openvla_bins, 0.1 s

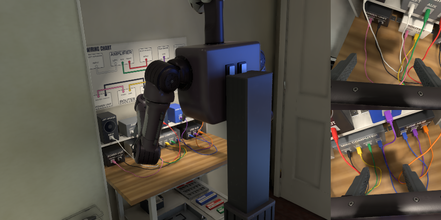R 138 47 1627, -13 66 74, 93 -16 32, 60. L -115 109 1429, -36 71 60, 66 -25 71, 105. Base. Camera 1565, -7 -96 -27

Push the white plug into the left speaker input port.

done
